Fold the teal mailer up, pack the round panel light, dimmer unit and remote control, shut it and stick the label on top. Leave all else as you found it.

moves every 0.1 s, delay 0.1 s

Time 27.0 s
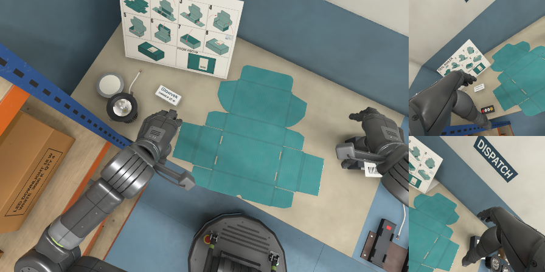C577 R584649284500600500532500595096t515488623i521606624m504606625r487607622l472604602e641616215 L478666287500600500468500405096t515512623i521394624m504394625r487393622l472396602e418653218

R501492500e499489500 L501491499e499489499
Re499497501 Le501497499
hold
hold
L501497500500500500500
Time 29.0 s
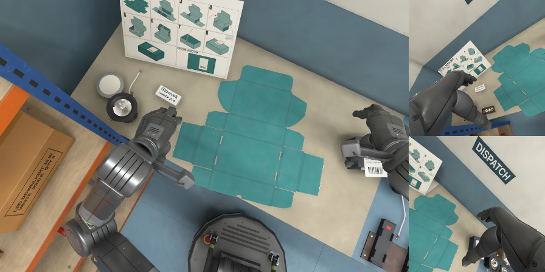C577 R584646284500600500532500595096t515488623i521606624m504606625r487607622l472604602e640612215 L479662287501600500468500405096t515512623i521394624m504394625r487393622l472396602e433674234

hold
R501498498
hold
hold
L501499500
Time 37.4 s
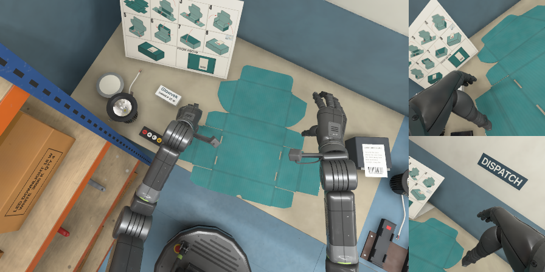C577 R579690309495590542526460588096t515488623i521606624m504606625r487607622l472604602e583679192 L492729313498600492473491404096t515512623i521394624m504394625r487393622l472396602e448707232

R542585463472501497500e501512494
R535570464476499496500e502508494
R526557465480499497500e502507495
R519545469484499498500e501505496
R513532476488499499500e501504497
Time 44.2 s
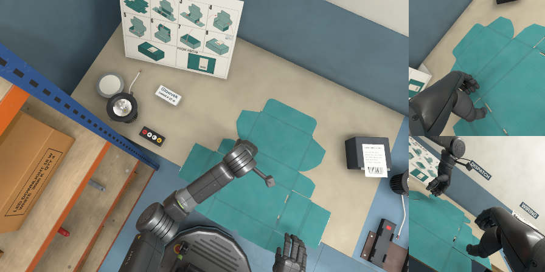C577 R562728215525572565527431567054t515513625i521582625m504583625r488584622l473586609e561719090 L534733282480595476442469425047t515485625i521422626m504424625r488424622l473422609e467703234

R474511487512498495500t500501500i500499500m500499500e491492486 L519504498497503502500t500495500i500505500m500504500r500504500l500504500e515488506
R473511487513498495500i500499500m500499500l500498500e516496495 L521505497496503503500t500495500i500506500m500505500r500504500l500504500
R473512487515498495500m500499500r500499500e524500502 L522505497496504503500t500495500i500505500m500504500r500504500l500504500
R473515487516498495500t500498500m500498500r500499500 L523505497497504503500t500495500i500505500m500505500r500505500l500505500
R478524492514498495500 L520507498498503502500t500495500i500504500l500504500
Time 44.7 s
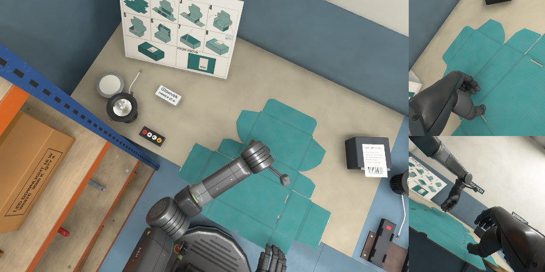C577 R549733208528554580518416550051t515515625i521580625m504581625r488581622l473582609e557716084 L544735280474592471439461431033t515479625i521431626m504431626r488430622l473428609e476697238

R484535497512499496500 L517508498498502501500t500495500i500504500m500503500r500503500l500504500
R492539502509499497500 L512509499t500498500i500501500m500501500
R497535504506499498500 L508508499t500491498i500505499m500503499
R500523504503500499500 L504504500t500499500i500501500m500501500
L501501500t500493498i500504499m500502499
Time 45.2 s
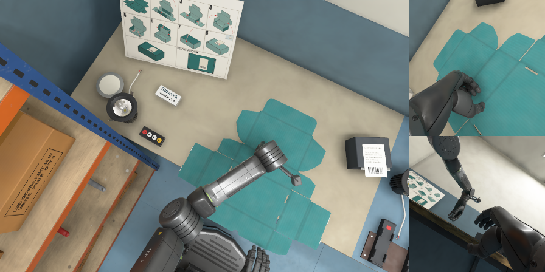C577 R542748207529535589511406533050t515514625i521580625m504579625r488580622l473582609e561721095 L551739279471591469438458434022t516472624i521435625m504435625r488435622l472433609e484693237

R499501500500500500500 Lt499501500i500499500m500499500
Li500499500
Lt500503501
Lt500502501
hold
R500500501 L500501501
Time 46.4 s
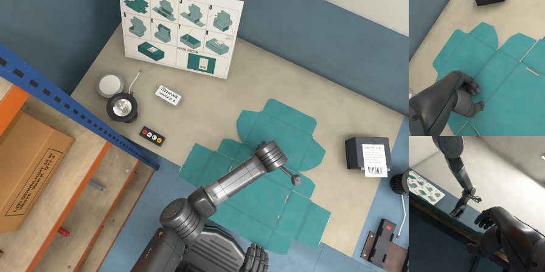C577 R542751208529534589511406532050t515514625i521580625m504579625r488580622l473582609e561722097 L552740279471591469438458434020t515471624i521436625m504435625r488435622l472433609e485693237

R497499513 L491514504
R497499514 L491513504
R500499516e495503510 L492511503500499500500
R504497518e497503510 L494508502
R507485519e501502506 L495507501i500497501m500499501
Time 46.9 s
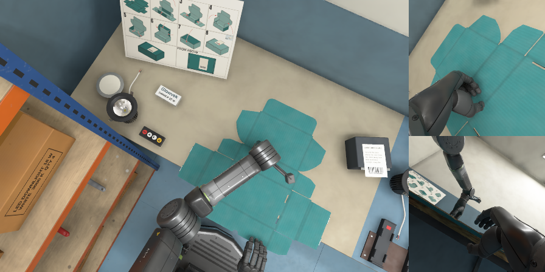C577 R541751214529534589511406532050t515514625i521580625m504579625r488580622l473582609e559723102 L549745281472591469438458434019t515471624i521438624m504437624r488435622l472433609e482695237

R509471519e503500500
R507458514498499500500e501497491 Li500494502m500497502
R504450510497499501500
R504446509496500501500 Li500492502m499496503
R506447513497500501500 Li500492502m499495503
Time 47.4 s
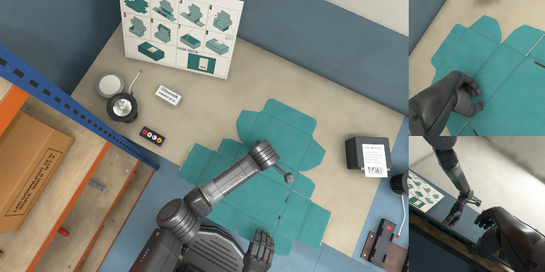C577 R544739221528536589511407534051t515514624i521580625m504579625r488580622l473582609e559723100 L549745282472591470438459433017t515471624i521440624m504438624r488435622l472433609e482695237

R509448518497500501500e479502501 Li500491502
R511451522497500501500t500503500e484505512 Lm499494503
R513454525496501501500t500504500e495507524 Li500490503
R514457528497500501500e514508535
R513465527497500501500t500505499e529506540 Li500489503m500493503
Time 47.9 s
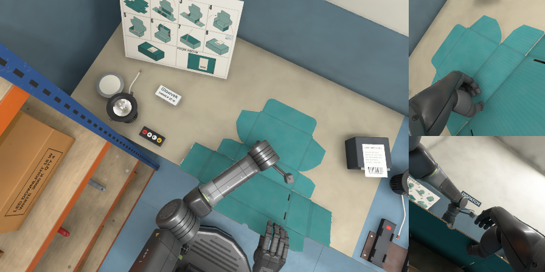C577 R549712230528543586514410540053t515511625i521580625m504579625r488580622l473582609e552724103 L548745281473591470438459433018t515471625i521439625m504438625r488435622l472433609e482695237

R512474524497500500500t500505499e537503538
R507485515498500500500t500505499e526500525 Li500488502
R503495507t499505500 Lm500493502
Li500487502m500492502
Li500486502
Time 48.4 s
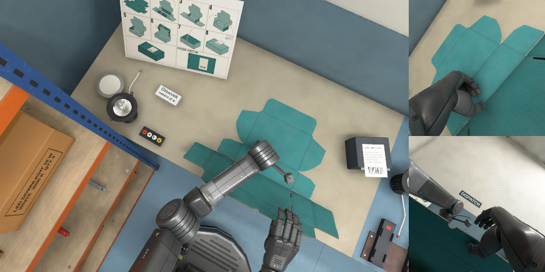C577 R554701239527546585514411544050t515514624i521580625m504579625r488580622l473582609e564726117 L548744281473591470438459433018t515471625i521439625m504437625r488435622l472433609e482695237

R500500501
R498505497 Li500486502m499492502
R494513489501500500500
R490524481502500499500 Li500485503m499492503
R487534476503500499500t500502500e497495468
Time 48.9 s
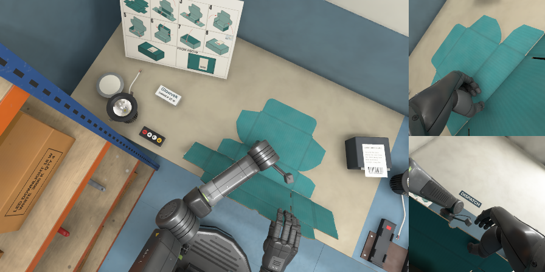C577 R553703237527545585514411543049t515516624i521580625m504579625r488580622l473582609e562726114 L548745281472591470438459433019t515471625i521438624m504437625r488435622l472433609e482695237

R486541474503500499500t500501500e507493472
R487544476504500499500t500499500 Li500485503m500492503
R487543478t501500500i500499500r500499500l500499500 L497507501i501484502m500491502l500499500
R486539478500500500500t500499500 L497504501
R488527483t500499500 L497502501i501483502
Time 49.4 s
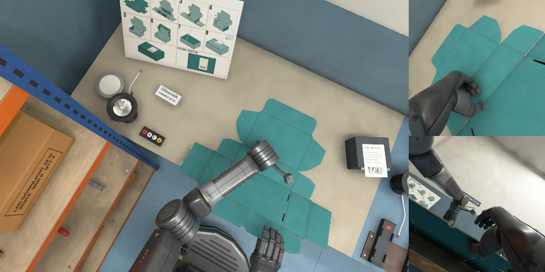C577 R547719225528540587513408538048t515517624i521580625m504579625r488580622l473582609e565723102 L548744281473591470438459433020t515471625i521437625m504436625r488435622l472433609e482695237

R494514491e510498500 Li500484502
Rt500499500e518499508
R498497497497500500500t500501500r500498500l500498500e515498505 L498500502t500502500i500485501m499494501r500498500l500498500
R490489489493500502500t500507500i500496500m500498500 L497492502
R487486484491500503500t500501500i500499500m500500501e493496483 L497488502i500487501m500496501
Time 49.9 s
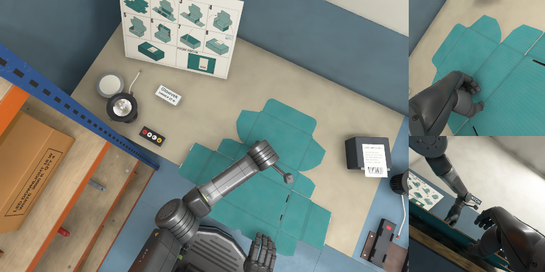C577 R543729218528541587513409539048t515516624i521579625m504579625r488579622l473581609e570722102 L547743281472591469438458433026t515471624i521431626m504430626r488434622l472432609e481695237

R491491489t500507499i500496500m500498500e501498493 L498491501i500495500m500504499
R497497496t500497500i501500500e513499507 Li500510500m501506499
R500499501499500500500t500500501i500498500m500496500r500497500l500497500e515500512 L500497501501500500500t500499499i500493499m500504498r500493500l500493500
R499498503497500501500t500502500i500498500m500498500 L498491506502499499500t500503500i500509499r500497500l500497500
R498496506495500502500t500499500i500499500m500499500r500499500l500499500 L494485511503499498500t500505500i500505498m500497499r500496500l500497500
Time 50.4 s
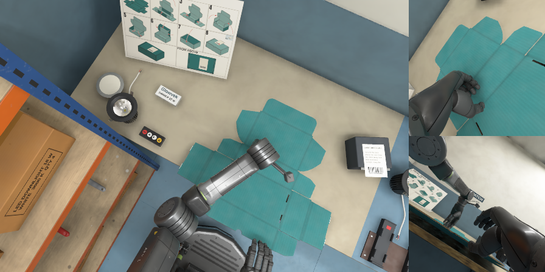C577 R539725214527549583515413547043t515519624i521576625m504577625r488577622l473579609e572721100 L547740282472591469438458433031t515473624i521423627m504431626r488432622l472429609e481695238

R498495509495500502500t500502500i500499500m500499500r500497500l500498500 L492482514503498497500t500506500i500509499r500499500l500499500
R499496511496500501500t501510498i500495499m500496499r500495500l500496500 L492482514503499497500t500506500i500500499m500495500r500496500l500497500
R500498513496500501500t500503500i500497500m500497500r500497500l500497500 L493483514503499497500t500505500i500497500l500496500
R501498514496500501500t500504500i500496500m500495500r500495500l500495500 L493483515504499497500t500504500i500497500m500497500r500497500
R502499514496500501500i500497501m500496501 L494484516504498497500t500504500i500496500m500496500r500496500l500496500
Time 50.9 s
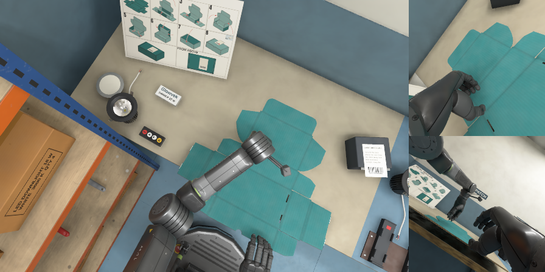C577 R538724218526555579517417553033t516525624i521572625m504573625r488572622l472575609e569722103 L544733288476593473438464430037t515479624i521427625m504427625r488426622l472425609e477693240

R502500515496500501500t500503500i500496500m500495500r500495500l500495500 L494485517504498497500t500504500
R502502516496500502500t500501500i500499500m500499500 L495486518503498497500t500505500i500495500m500495500r500495500l500495500
R503504518496500502500t501511498i500494499m500497499r500495500l500495500 L495487520503499497500t500503500i500497500m500497500r500497500l500497500
R504506520496500501500t500502500i500496500m500496500r500497500l500497500 L496488523504499497500t500505500i500495500m500495500r500495500l500495500
R505508522496500501500t499503500i500495500m500495500r500495500l500495500 L497490524504499497500t501503500i500497500m500497500r500497500l500497500
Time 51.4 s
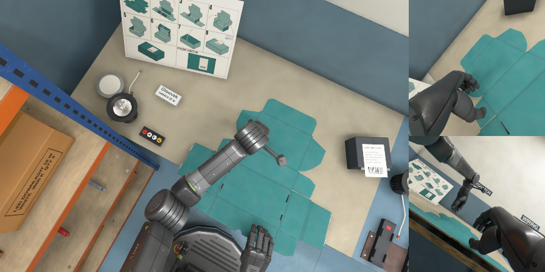C577 R539725226524562574520422559025t516528624i521567625m504568625r488566622l472568609e566724110 L541725298482596479439472426050t514486624i521421625m504420625r488420622l472418609e475690243

R505510523496500501500t499500501i500496500m500496500l500496500 L499491526504499497500t501506500i500495500m500495500r500495500l501495500
R506511524496500502500t499502501i500495500m500495500r500495500l500495500e502502522 L499491527503499497500t500503500i500498500m500498500r500498500l501498500
R507511525496500501500t500503500i500495500m500495500l500496500 L500491527503499497500t500506500i500495500m500495500r500495500l501497500
R507512525496500501500t500504500i500496500m500495500r499495500l500495500 L500491528504499497500t500502500i500497500m500498500r500497500
R506512525496499501500t500505500i500495500m500495500r500495500l500495500 L500492528504499497500t500506500i500494500m500494500r500494500l500496499
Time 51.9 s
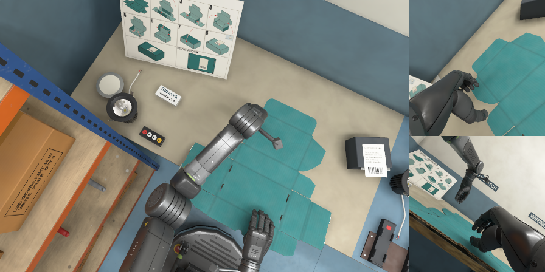C577 R542731238523568570521427564013t515532625i521560625m504561625r488559622l472562609e566726120 L540721311487598484439480424061t515491624i521416625m504415625r488415622l473413610e477683247

R506513522496500502500i500495500m500495500r500495500l500495500 L499493526504499498500t500502500i500498500m500497500r500498500
R504516516497500501500t500505500i500495500m500495500r500494500l500495500 L500497521504499498500t500505500i500495500m500495500r500495500l500495498
R502520510t500505500i500495500m500495500l501496500 L501501517504499498500t500502500i499498500r500498500l500497499
R501520504t500505500m500496500 L502504512503499498500t500504500i499496500m500496500r500496500l500496499
R501520501t500504499i500497499m500499499 L502505510503500498500
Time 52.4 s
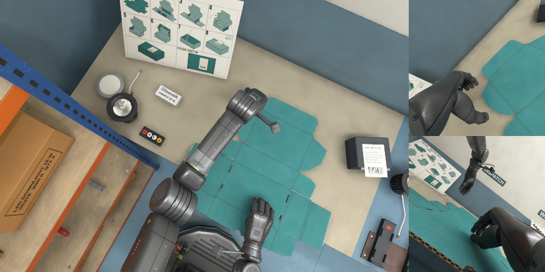C577 R545739248521572566522431569000t515539625i521553626m504553625r487552622l472554609e565726129 L541720324492599490439487422073t515497624i521409625m504409625r488408622l473408608e481675250

R501520500t502516494i499490496m500495498e501500501 L502506508503500498500t500503500i500497500m500498500r500497500
R501517500t504530486i498483493m501492496 L502505507
R501510500t504530485i498482492m501491496 L502502504501500499500
Rt506533478i497476487m501489494
Rt504524486i497478490m500491496r500496500l500496500
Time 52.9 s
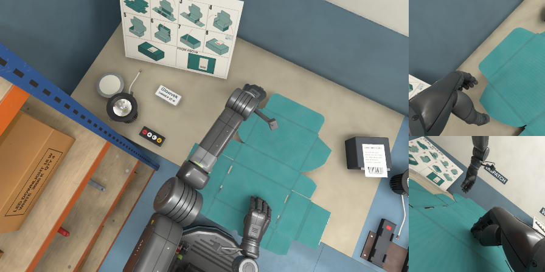C577 R545747249521572567522430568000t515549622i522553626m504551625r487551622l473553609e565726129 L542722328494600493439491421079t515500624i521406625m504406625r488405622l473407608e484670250

Rt504520489i498481492m500492496
Rt503514493i498485494m500494497 L500500500
Rt503509496i498488495m500495498 L500507499
Rt502504499i499490497m500497499 L499516498
Rt501499500i499493497m500498499 L498525497501500500500
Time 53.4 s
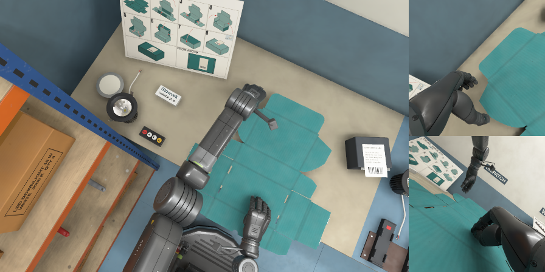C577 R545747249521571567522430568000t514549622i522553626m504551625r487547622l473549609e564726129 L542723328495600493439491421080t515501624i521406625m504406625r488405622l473407608e484671250

L498527497501500499500
Rt501500500i499492497r500504500l500504500 L498527495501500499500
Rr500503499 L497524493
L495508489500500500500
Rt501501500i499491497m500497499 L492487485499500501500
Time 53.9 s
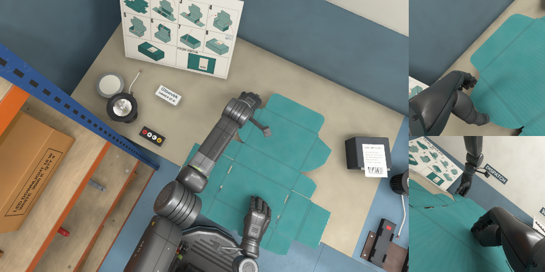C577 R545747249521572567522430568000t514549621i522554626m504551625r487549621l473552609e565726129 L541736326495600494439493421080t515501624i521406625m504406625r488405622l473407608e483678247

Rt501502500 L490466483498500502500
Rt502503499i498490497m500496499 L490456481496500503500
Rt501501500i498491497m501497499l500496500 L489452477496500503500i501505501e480502505
Rt501499500i498492497 L487454472497500502500i501506501e478503504
L483459467i501506501
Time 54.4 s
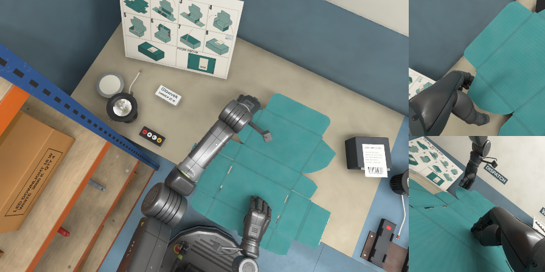C577 R545747249521571567522430568000t514549622i522554627m504551625r487550621l473552609e565726129 L536721318493599491440488421081t515501624i521403625m504406625r488405622l473407608e472685248

Rt501500500l500501500 L482463463498501501500
Rt501501500i499491497l500504500 L479470459
Rt501500501l500499500 L478475456497500502500i500504501l499498499
Rl500498500 L477481453496500503500i500504501
Ri499492497l500500499 L477486452495501503500i500504501
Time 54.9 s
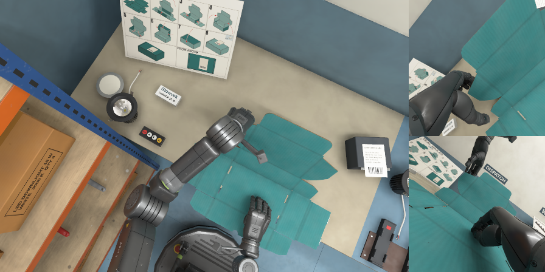C577 R545747249521571567522430568000t514549622i522554627m504551626r487550621l472552609e565726129 L526704299491599489440486421080t515501624i521406625m504406625r488405622l473407608e460690246

Rt501501500i499491497l500503500 L477491453494501504500e477505498
Rt501502499 L476495452493500505500e469496503
Rt502503498i498490496m500496498 L476501453492500506500i500502500e463490505
Rt501500500i498491497m500497499l500497500 L476506452492500506500e461487504
Rt501499500 L478513454492500505500i500501500e460487502
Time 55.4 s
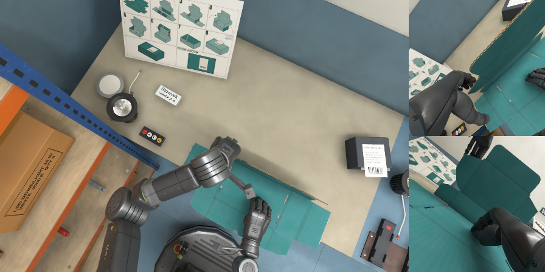C577 R545747249521571567522430568000t515549622i522554627m504552626r487550621l472553609e565726129 L513700275484597481441475423079t515501624i521407626m504406625r488405622l473408608e446692246

L479520456493500505500i500501500e460486500
L482524462494500504500i500501500e463486498
L484524467496500503500e467486497
L489520476497500501500i500501500e474487497
L493516483e482492497
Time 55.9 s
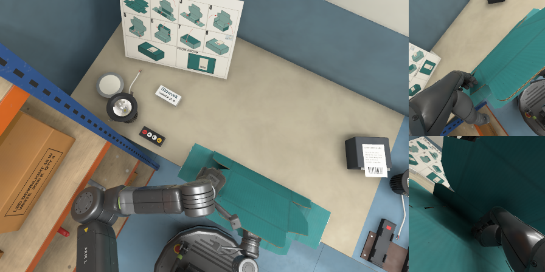C577 R545747249521571567522430568000t514548621i521554627m504551626r487550621l472549609e565726129 L503710254477593472444464426079t515501624i521406625m504406625r488405622l473408608e427685245

L497509491
L499505496
hold
hold
hold
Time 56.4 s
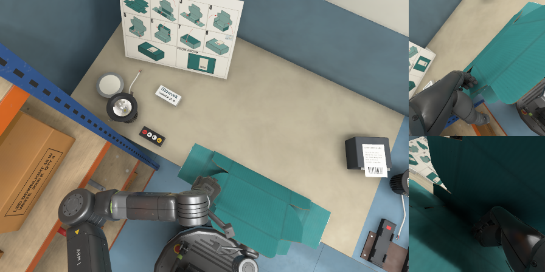C577 R545747249521571567522430568000t514548621i521554627m504551626r487550621l472549609e565726129 L500714249477593471443463426080t515501624i521406625m504406625r488405622l473408608e422683244

L504494505
L507488512
L513478523501500499500
L518472532502500499500
L522471540504501497500i500499500
L524476544506500496500
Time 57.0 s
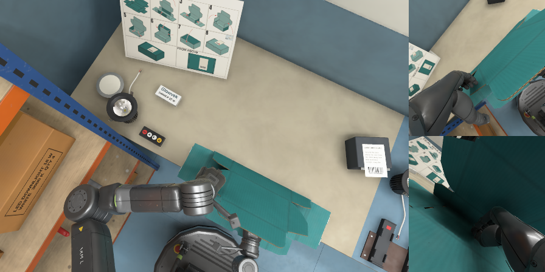C577 R545747249521571567522430568000t514548621i521554627m504551626r487550621l472549609e565726129 L504707257478593472443464426079t515501624i521407625m504406625r488405622l473408608e427681248

L525484547507500495500
L526490548508500495500i500499500
L526498549508500495500
R501503498 L525500548507500495500t500499500r500502500l500498499
R501496496t501498501i500494498m500499499r500502501l500502500 L522494543506500495500t500494500i500503500m500502500
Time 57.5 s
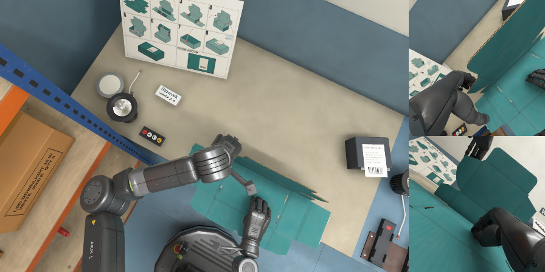C577 R545747249521571567522430568000t514548621i521554627m504551626r487550621l472549609e564726129 L517700281485597482441477423080t515501624i521405625m504406625r488405622l473408608e439677253

R500488493500500500500t501494502i500498498m500502499r500504501l500505500 L518484537505500496500t500488501i500506501m500503500r500504500l499500500
R499478490502500500500t501489503i500504499m500507500r500508501l501508500 L513474528504501497500t501478500i500512501m501507500l499499500
R497472487504500499500t501493502i499502499m500504500r500504500l500506500 L508471518503502498500t501476499i500514500m501508500r500504500l499500500
R496474481505500499500t501489502i500506500m500508501r500507500l500506500 L502478503502505499500t500505499i500501499m500503500
R494479474505500498500t500496500i500502500m500502500r500502500l500504500 L499489492502508499500t499512500i500497499m500501500r500504500l500502500
